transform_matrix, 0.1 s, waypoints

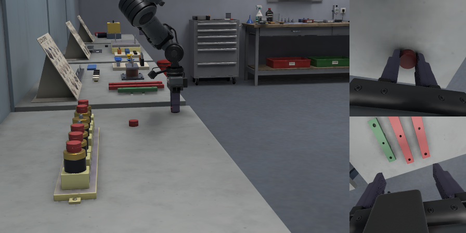R 348 -535 272, 0 0 -100, 0 -100 0, 94. L 187 -28 17, 0 0 -100, 17 -99 0, 31. Base. Camera 120 1851 415, 4 -97 -22, -100 -3 -1
right matrix: 1.000 0.000 0.000 0.348 0.000 -1.000 0.000 -0.535 0.000 0.000 -1.000 0.272; gripper: 0.094
left matrix: 0.986 0.169 -0.003 0.187 0.169 -0.986 0.003 -0.028 -0.002 -0.004 -1.000 0.017; gripper: 0.031
base: 0.000 0.000 0.000

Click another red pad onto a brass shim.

left matrix: 0.983 0.184 -0.005 0.192 0.184 -0.983 -0.001 -0.018 -0.005 0.000 -1.000 0.024; gripper: 0.000
base: 0.000 0.001 0.000
